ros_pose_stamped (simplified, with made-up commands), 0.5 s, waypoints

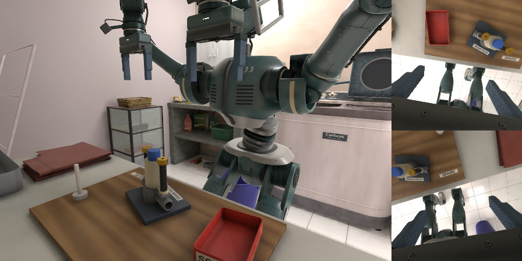R 372 -190 1140, 0 0 -100, 0 -100 0, 110. L 395 137 1136, 0 0 -100, 0 -100 0, 110. Base. Camera 765 425 1125, -72 -66 -23, -67 74 0
right_pose: {position: {x: 0.3719, y: -0.1899, z: 1.1396}, orientation: {x: 1.000, y: 0.000, z: -0.001, w: 0.000}}
right_gripper: {position: 0.1100}
left_pose: {position: {x: 0.3952, y: 0.1370, z: 1.1355}, orientation: {x: 1.000, y: 0.000, z: -0.001, w: 0.000}}
left_gripper: {position: 0.1100}
base: {forward: 0.0000, left: 0.0000, turn_left: 0.000}

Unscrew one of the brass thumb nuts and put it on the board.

right_pose: {position: {x: 0.3705, y: -0.1904, z: 1.1401}, orientation: {x: 1.000, y: 0.000, z: 0.000, w: 0.000}}
left_pose: {position: {x: 0.3938, y: 0.1364, z: 1.1363}, orientation: {x: 1.000, y: 0.000, z: 0.000, w: 0.000}}
base: {forward: 0.0389, left: 0.0113, turn_left: -0.032}
